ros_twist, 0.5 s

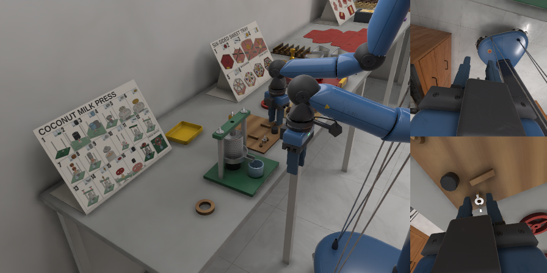R 442 -307 29, -1 0 -100, 75 -66 -1, 32. L 380 200 182, 0 0 -100, -40 -92 0, 34. Base. Camera 436 1015 788, 19 -82 -54, -98 -19 -6

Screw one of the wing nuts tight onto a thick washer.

right_twist: {linear: {x: -0.001, y: 0.000, z: -0.013}, angular: {x: 0.00, y: 0.00, z: 0.00}}
right_gripper: {position: 0.008}
left_twist: {linear: {x: 0.000, y: 0.000, z: 0.000}, angular: {x: 0.00, y: 0.00, z: 0.00}}
left_gripper: {position: 0.034}
cmd_vel: {linear: {x: 0.000, y: 0.000}, angular: {z: 0.000}}
